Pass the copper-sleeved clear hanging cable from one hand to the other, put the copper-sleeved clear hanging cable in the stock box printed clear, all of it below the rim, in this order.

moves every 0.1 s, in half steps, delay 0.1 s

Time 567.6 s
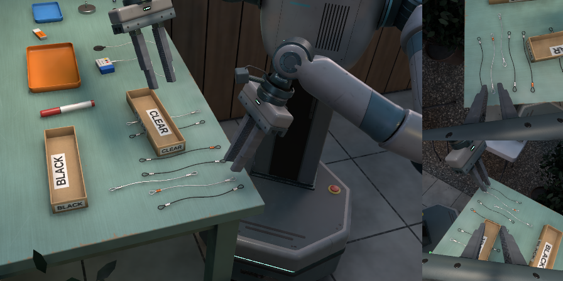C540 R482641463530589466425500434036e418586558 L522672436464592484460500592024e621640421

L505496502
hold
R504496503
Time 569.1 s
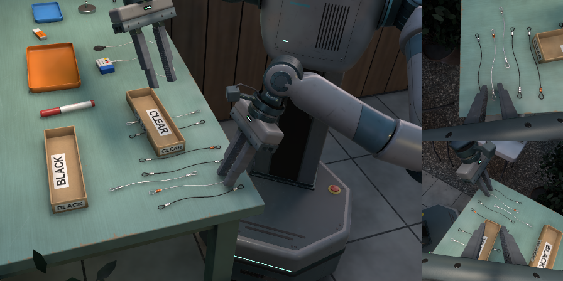C540 R483641464530589466425500434036e418586558 L518682434464592485460500592024e620646423

hold
hold
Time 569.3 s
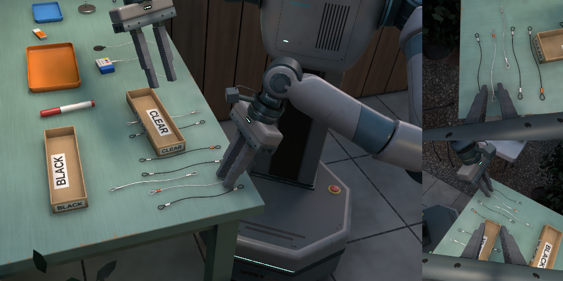C540 R483641464530589466425500434036e418586558 L518683434464592484460500592024e620646423

L501502502500500500476
hold
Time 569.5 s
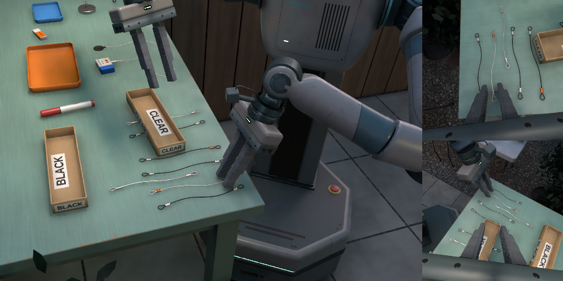C540 R483641464530589466425500434036e418586558 L518683434464592484460500592024e620646423

hold
hold
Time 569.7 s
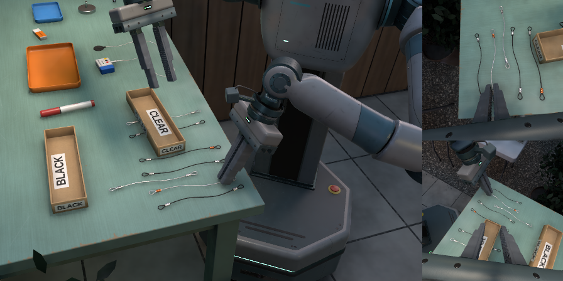C540 R483641464530589466425500434036e418586558 L518683434464592484460500592006e620646423

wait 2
L501476502498504505500
L499448503498508508500
L498408505496512514500
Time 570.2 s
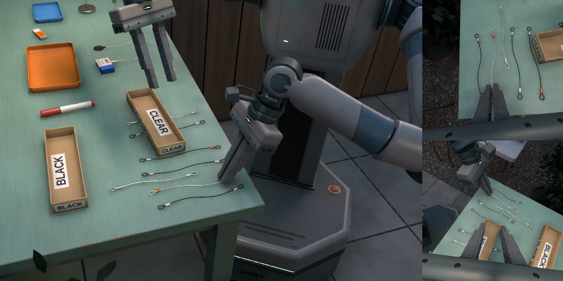C540 R483641464530589466425500434036e418586558 L518682434463592485461500592006e620646423

L496382509495518516500
L490374515494526519500
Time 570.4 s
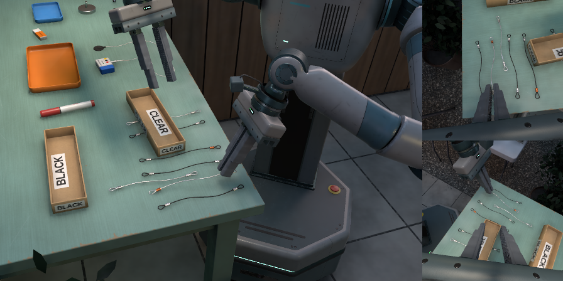C540 R483641464530589466425500434036e418586559 L518674434459590485464500593006e621643422

L483380519494534519500
L475404525497540515500
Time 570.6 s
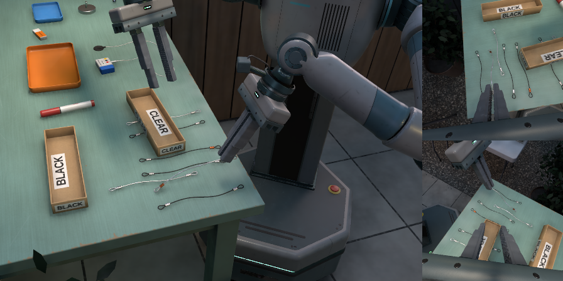C540 R483641464530589466425500434036e418586559 L517664435454588487471500596006e622639421

L468430529499546510500
L464454531498548505500
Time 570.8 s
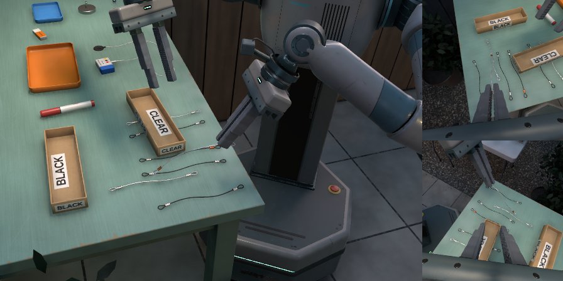C540 R483641464530589466425500434036e418586559 L515656437449586491482500598006e622635420

L463468532500550504500
L463478532500550504500
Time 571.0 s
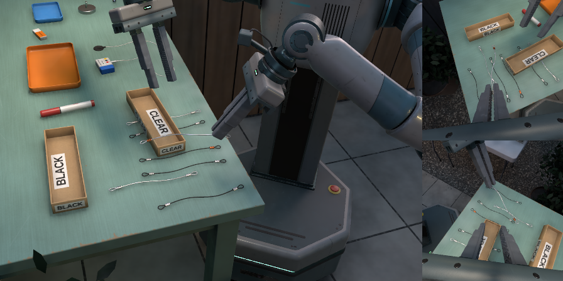C540 R483641464530589466425500434036e418586559 L511653439447585498496500600006e621633420

L463482532502550504500
L463482532499550503500
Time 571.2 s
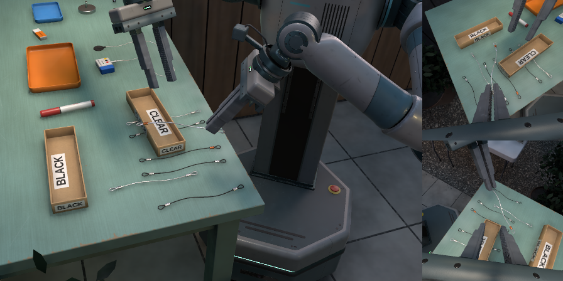C540 R483641464530589466425500434036e418586559 L508651442447585506510499600006e618632420

L463482532499550503500
L463482532499550503500
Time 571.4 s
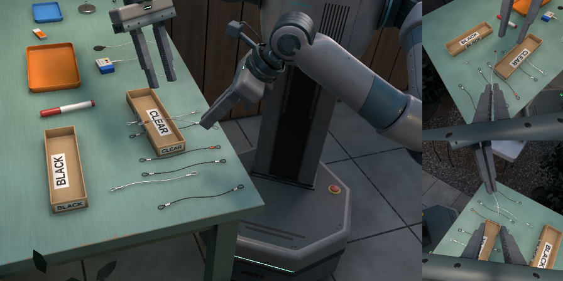C540 R483641464530589466425500434036e418586558 L505650444448584513524499597006e615632420

L466484530501548502500
L473486526501540502500
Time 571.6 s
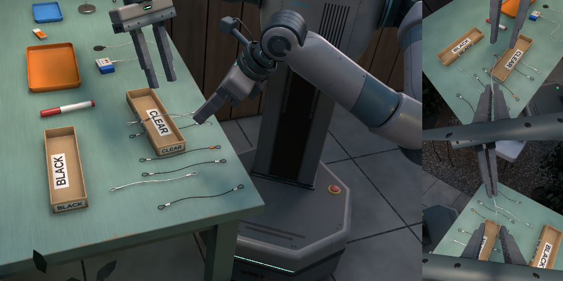C540 R483641464530589466425500434036e418586558 L502649447450584520537500593006e611631421

L480490522501530502500
L490494515499518503500
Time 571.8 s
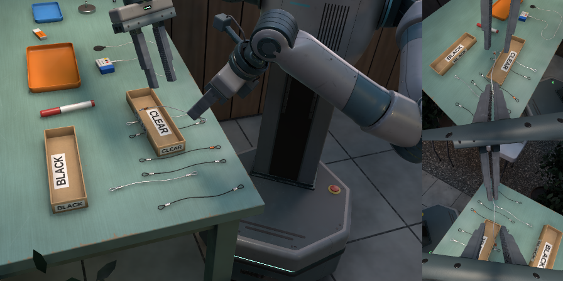C540 R482641464530589466425500434036e418586558 L499648449453584527549499587006e606630422

L496496509498510501500
hold
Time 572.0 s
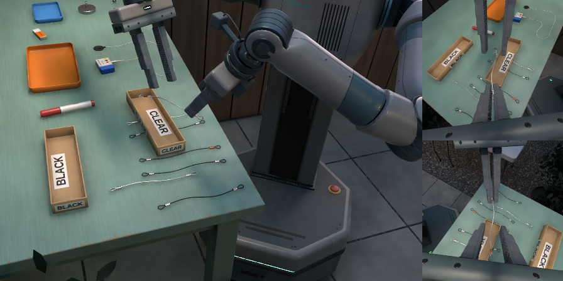C540 R483641464530589466425500434036e418586558 L498648450453584529552500586006e605630423

hold
hold
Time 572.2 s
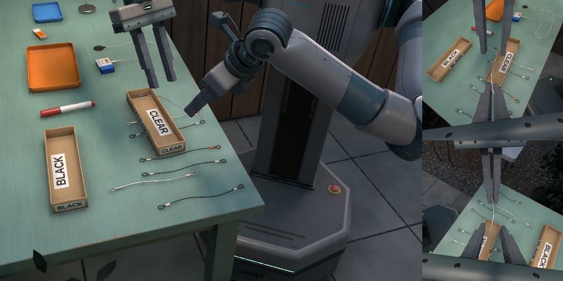C540 R483641464530589466425500434036e418586558 L498648450454584529553500585006e605630423

hold
L503498501
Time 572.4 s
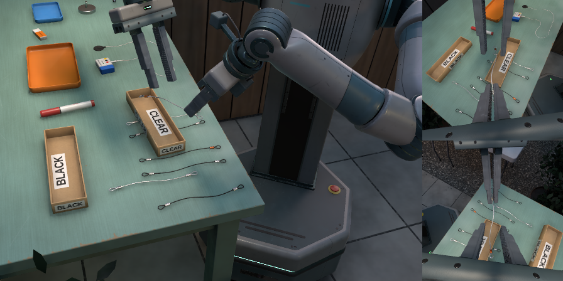C540 R483641464530589466425500434036e418586558 L498648450454584529553500585006e605629423

hold
hold
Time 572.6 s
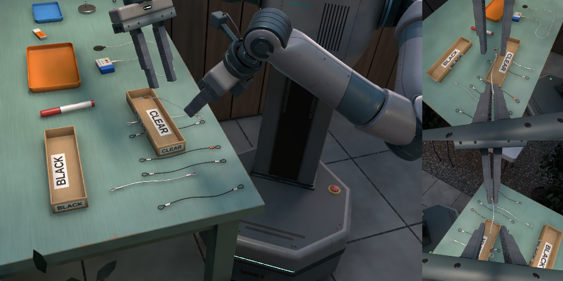C540 R483641464530589466425500434036e418586558 L498648450454584529553500585006e605629423

hold
hold
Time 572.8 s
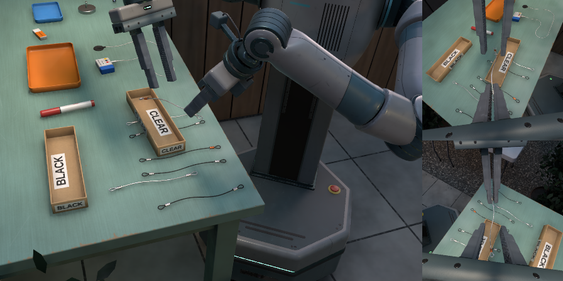C540 R483641464530589466425500434036e418586559 L498648450454584529553500585006e605629423

hold
hold
